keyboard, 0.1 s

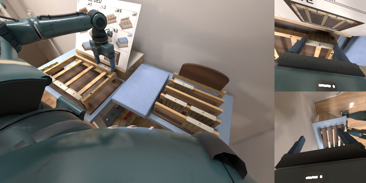R 490 117 233, 1 100 0, -52 0 -86, 110. L -171 368 472, -6 99 -8, 85 0 -53, 93. Base. Head 31 52. Camera 467, 0 78 62, 100 0 0

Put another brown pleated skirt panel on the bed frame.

L> f2 x10
